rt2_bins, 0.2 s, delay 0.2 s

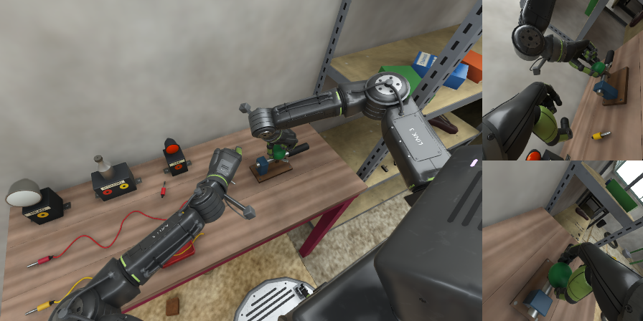R 500 -183 98, 0 0 -100, 9 -100 0, 47, tips 7 15 123, 25 75 125, 8 78 126, -10 43 56, -22 42 51. L 502 4 140, 56 -26 -79, -42 73 -54, 16, tips 17 -26 106, 17 -68 108, 6 -44 74, -10 -40 66, -22 -39 59. Base. Camera 108 217 737, 51 -33 -79, -51 -86 2

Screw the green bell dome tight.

0 130 128 128 128 127 192 174 132 129 127 127 128 128 127 127 127 128 128 128 128 128 128 127 128 128 128 128 128 213 128 128 128 128 128 128 128 128 128 128 128 128 128 128 128 128 128 128
